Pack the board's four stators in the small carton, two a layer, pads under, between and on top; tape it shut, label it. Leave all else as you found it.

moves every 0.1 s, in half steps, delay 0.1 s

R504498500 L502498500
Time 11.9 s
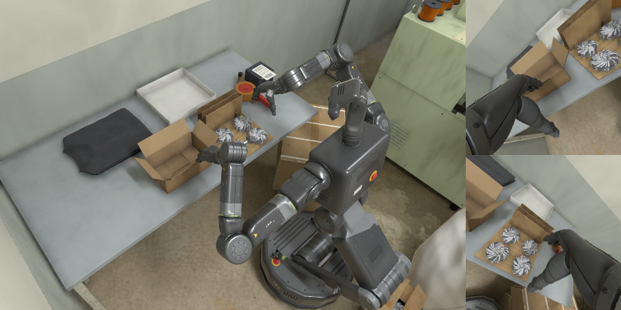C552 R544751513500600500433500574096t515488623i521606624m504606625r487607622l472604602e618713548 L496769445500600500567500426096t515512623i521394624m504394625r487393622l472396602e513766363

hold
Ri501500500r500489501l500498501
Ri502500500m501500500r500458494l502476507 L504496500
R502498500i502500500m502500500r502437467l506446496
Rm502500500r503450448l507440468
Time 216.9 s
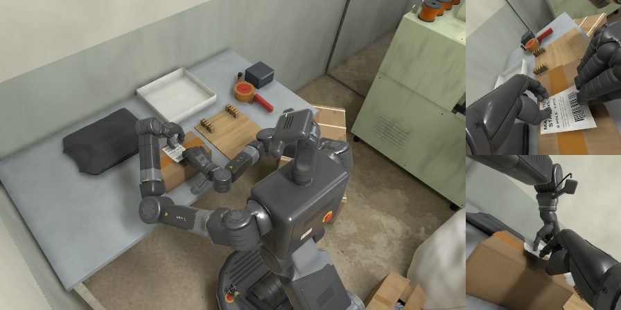C552 R467782463454571554454429554000t515541623i516557625m507544567r490542560l479541555e551777485 L453785485504600504444505417020t515471624i524435625m506435625r490460566l479461560e447768396

R578456513t500491501i499507500m500499503r500500502l500500502e530488538
R580448535t500484501i499514500m500500505e540478552 Lt500502501
R582444545t500481500i499518500m500500505r500500502e550476556 L508510490
R582444549t500480500i500519500m500500502r500500502l500500502e556476554 L520512474
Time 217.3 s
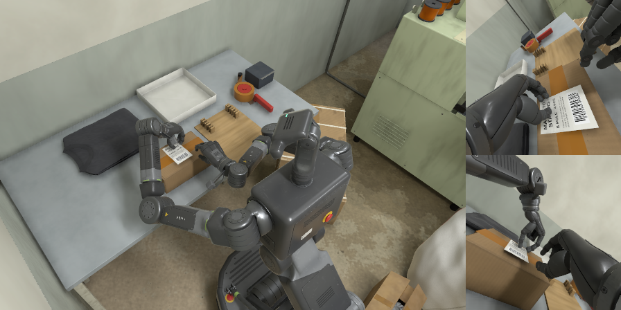C552 R483773469454570554454429554015t515527624i515570625m507543572r490542563l479541556e559774494 L453785485504600504444505418020t514470624i524435625m506435625r490460566l479461560e447768395

R574450541t500481500i500518500m500500502e550478544 L530512460
R560460532t500481500i500517500r500500502 L534510450
R538472520t500482500i500517500r500499501l500499501 L536510448t508506502
R518486510t500484500i500513500r500499501 L536510446
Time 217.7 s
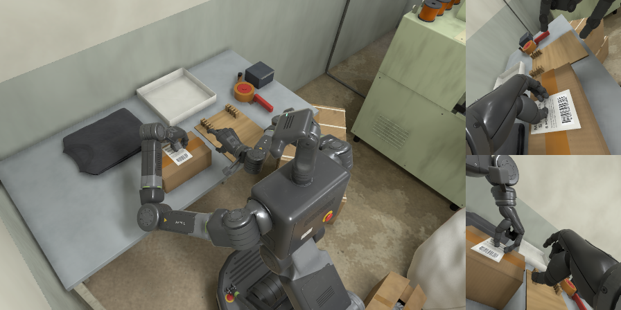C552 R495765476454571554454429554051t515503624i515593625m507543574r490541565l478540558e567771501 L459785477503600505444506418016t509467623i524435625m506435625r490460566l479461560e446771388

Rt500485498i500512498 L536510458t510508502
Rt500491498r500499501l501499501 L540510472t509508502
L532510496
L512510522t507506502
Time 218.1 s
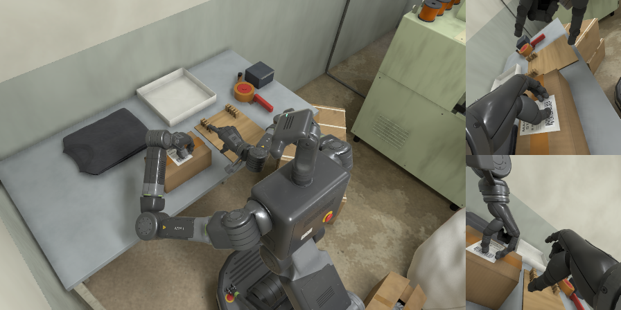C552 R495764476454571554454429554071t515488623i515605624m507543574r490540566l479539560e568771501 L465785472503600505444506418022t514472625i524435625m506435625r490460566l479461560e446774384

L490510542t507504501
L474512550t504499500
L462512554t501494499
L458512552t495493499
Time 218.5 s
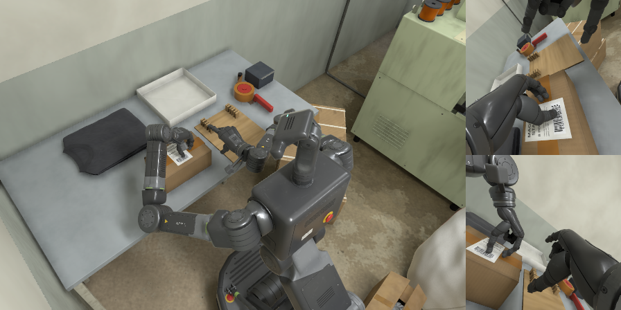C552 R495764476454570554454429554071t515488623i515605623m507543574r490540566l479539560e568771501 L461785480504600503444505417027t526477625i524435625m506435625r490460566l479461560e447771392

L460500546t493493499
L468480536t491495500
L472454510t491504500i500493500m500493500
L476428474t495512500i500488500m500487500
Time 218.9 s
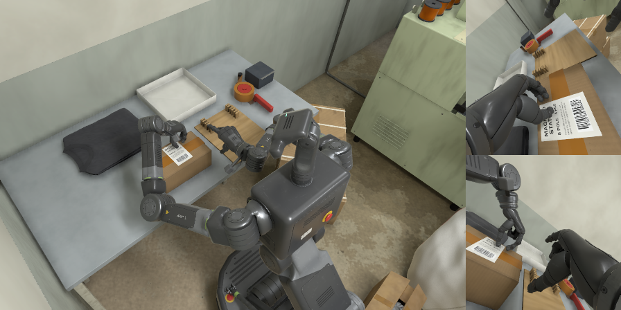C552 R495765476454571554454429554071t515488623i515605623m507543574r490540566l479539560e568771501 L454782488504600503444505418023t518472625i524434625m506434625r490460566l479461560e448766399

L470426438t497517500i500484500m500483500
L461436416t499518500i500483500m500483500
L455452408t500518500i500482500m500483500
L453460406t500518499i500485500m500483500
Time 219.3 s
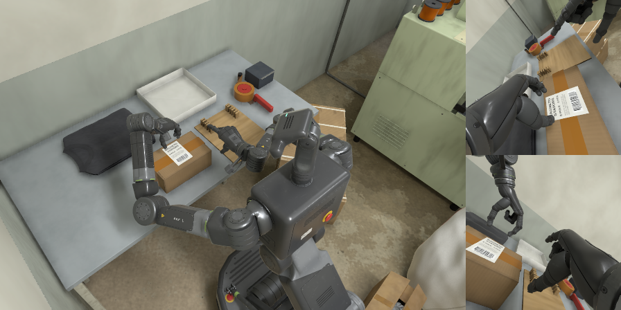C552 R495764476454570554454429554071t515488623i515605623m507543574r490540566l479539560e568771501 L447769473504600504444506417066t515493625i524412626m506412625r490460566l479461560e442762389

L459464416t500518498i500486500m500483500
L469470434t500513498i500490499m500487499e482484450
L482480456i500493499m500493500
L494490480i500496499
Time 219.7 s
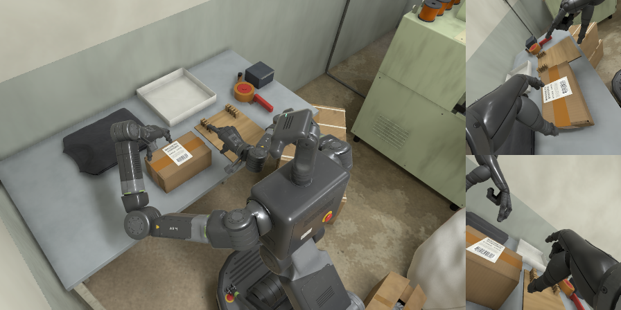C552 R495765476454571554454429554071t515488623i515605623m507543574r490540566l479539560e568771501 L440764459504600504444506417096t515511623i524397625m506394625r490460566l479461560e439760378

hold
hold
hold
hold
hold
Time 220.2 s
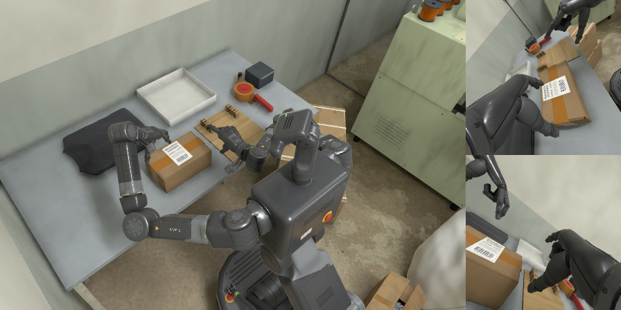C552 R495765476454571554454429554071t515488623i515605623m507543574r490540566l479539560e568771501 L440764458504600504444505418096t515512623i524394624m506394626r490460566l479461560e439759378

L504496500
hold
hold
hold
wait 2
